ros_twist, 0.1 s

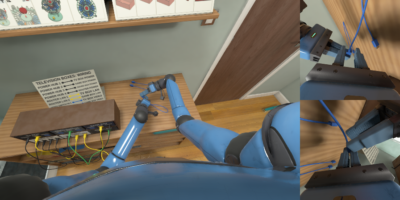R 592 -40 114, 2 82 -57, -53 49 69, 10. L 548 -51 111, 82 -19 -55, -33 62 -71, 30. Base. Camera 98 -12 833, 52 -9 -85, -17 -99 0

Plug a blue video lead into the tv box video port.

right_twist: {linear: {x: 0.000, y: 0.000, z: 0.000}, angular: {x: 0.00, y: 0.00, z: 0.00}}
right_gripper: {position: 0.000}
left_twist: {linear: {x: 0.001, y: 0.005, z: -0.008}, angular: {x: -0.03, y: -0.02, z: 0.02}}
left_gripper: {position: 0.000}
cmd_vel: {linear: {x: 0.000, y: 0.000}, angular: {z: 0.00}}
